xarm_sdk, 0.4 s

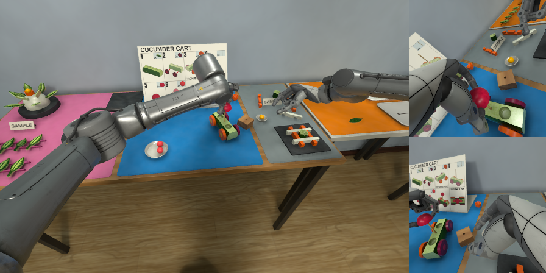R 691 -345 139, 1 70 -71, 100 0 0, 17, tips 15 28 134, 17 74 135, 7 47 81, -11 44 71. L 730 -149 117, -1 -8 -100, -87 49 -3, 25, tips 15 -21 120, 20 -75 121, 7 -49 68, -11 -47 61. Base. Camera 131 -9 557, 71 -6 -70, -9 -100 0
right.set_servo_cartesian([690.5, -344.7, 138.6, 179.7, -44.8, 89.9])
right.set_gripper_position(138)
right.move_thumb(14.7, 27.5, 134.4)
right.move_index(16.7, 74.0, 135.4)
right.move_middle(7.1, 47.1, 80.6)
right.move_ring(-10.7, 43.6, 70.8)
left.set_servo_cartesian([729.9, -148.9, 117.2, -178.4, -4.1, -119.4])
left.set_gripper_position(206)
left.move_thumb(14.9, -20.5, 120.2)
left.move_index(19.7, -75.0, 120.7)
left.move_middle(7.0, -48.6, 67.6)
left.move_ring(-10.9, -46.7, 60.7)
base.move(0.0, 0.0, 0.0)

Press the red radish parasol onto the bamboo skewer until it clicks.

right.set_servo_cartesian([693.0, -345.2, 136.7, 179.9, -44.8, 89.8])
right.set_gripper_position(135)
right.move_thumb(15.2, 27.4, 134.4)
right.move_index(16.7, 74.2, 135.3)
right.move_ring(-10.7, 43.5, 70.9)
left.set_servo_cartesian([731.2, -147.1, 114.5, -178.9, -4.0, -119.2])
left.set_gripper_position(78)
left.move_thumb(17.1, -49.9, 113.8)
left.move_index(22.0, -48.8, 110.3)
left.move_middle(6.9, -48.4, 67.9)
left.move_ring(-10.9, -46.3, 60.8)
base.move(0.0, -0.1, 0.0)
